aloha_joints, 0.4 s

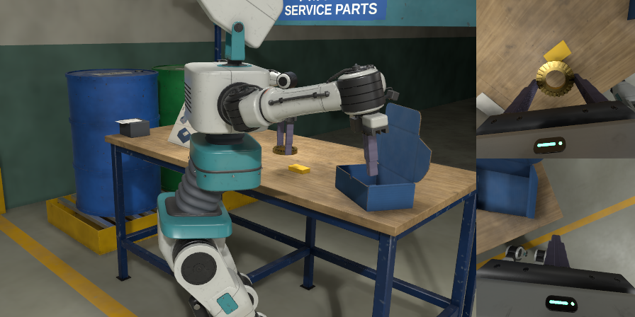R joints 113 55 -102 122 96 -85 66, 415 -215 163, 17 0 -99, 2 -100 0, 0. L joints 108 81 -109 127 92 -88 46, 337 344 92, -1 1 -100, 0 -100 -1, 95. Torso joints 322. Base. Camera -214 -1389 542, 20 94 -26, 98 -21 1
[1.890, 1.408, -1.897, 2.223, 1.606, -1.544, 0.804, 0.74, 1.967, 0.956, -1.778, 2.137, 1.668, -1.478, 1.145, 0.00, 0.322, 0.000, 0.000, 0.000]

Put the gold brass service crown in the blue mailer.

[1.929, 1.056, -1.887, 2.129, 1.716, -1.483, 1.045, 0.66, 1.968, 0.957, -1.777, 2.137, 1.670, -1.478, 1.144, 0.02, 0.322, 0.000, 0.000, 0.000]
